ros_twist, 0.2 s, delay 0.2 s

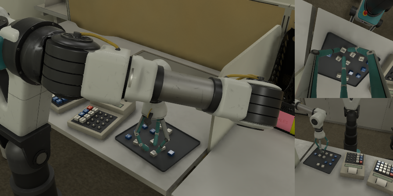R 378 -157 39, 0 0 -100, 16 99 1, 29, tips 0 -21 200, 18 10 200, -18 10 199. Camera -344 -670 821, 67 50 -55, 61 -79 1

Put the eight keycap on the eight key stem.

twist: {linear: {x: -0.003, y: 0.003, z: -0.020}, angular: {x: 0.00, y: 0.00, z: 0.00}}
gripper: {position: 0.029}
thumb: {thumb_x: 0.000, thumb_y: 0.000, thumb_z: 0.000}
index: {index_x: 0.000, index_y: 0.000, index_z: 0.000}
middle: {middle_x: 0.000, middle_y: 0.000, middle_z: 0.000}
